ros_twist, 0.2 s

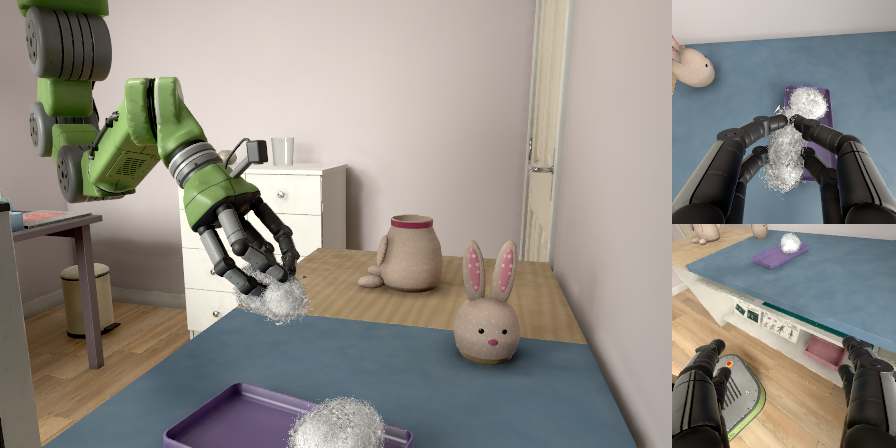R 303 -357 81, 51 64 -58, 76 -65 -5, 126, tips 18 -74 147, 18 74 147, -18 74 147, -18 -74 147. L 586 109 167, 65 6 -76, 11 -99 1, 1, tips 18 13 145, 18 -4 144, -18 -8 145, -18 9 145. Base. Camera 928 -317 334, -51 84 -19, 85 52 -1

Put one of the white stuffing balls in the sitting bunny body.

right_twist: {linear: {x: 0.000, y: 0.000, z: 0.000}, angular: {x: 0.00, y: 0.00, z: 0.00}}
right_gripper: {position: 0.126}
right_thumb: {thumb_x: 0.000, thumb_y: 0.000, thumb_z: 0.000}
right_index: {index_x: 0.000, index_y: 0.000, index_z: 0.000}
right_middle: {middle_x: 0.000, middle_y: 0.000, middle_z: 0.000}
right_ring: {ring_x: 0.000, ring_y: 0.000, ring_z: 0.000}
left_twist: {linear: {x: -0.022, y: 0.195, z: 0.136}, angular: {x: 0.02, y: 0.01, z: 0.42}}
left_gripper: {position: 0.000}
left_thumb: {thumb_x: 0.000, thumb_y: 0.016, thumb_z: 0.011}
left_index: {index_x: 0.000, index_y: -0.024, index_z: 0.014}
left_middle: {middle_x: 0.000, middle_y: -0.027, middle_z: 0.016}
left_ring: {ring_x: 0.000, ring_y: 0.026, ring_z: 0.016}
cmd_vel: {linear: {x: 0.000, y: 0.000}, angular: {z: 0.00}}
